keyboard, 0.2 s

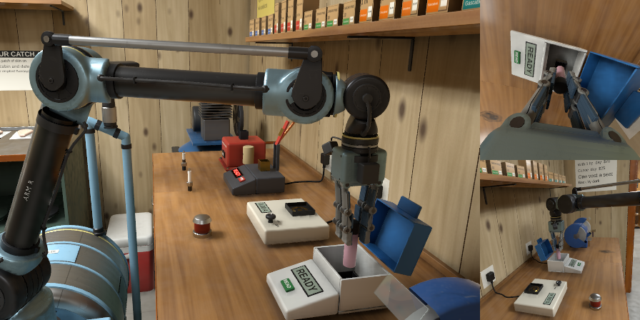R 217 326 711, 1 100 0, 98 -1 21, 22. Camera 1325, 0 26 97, 100 -1 0

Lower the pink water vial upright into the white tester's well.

> f1 x8
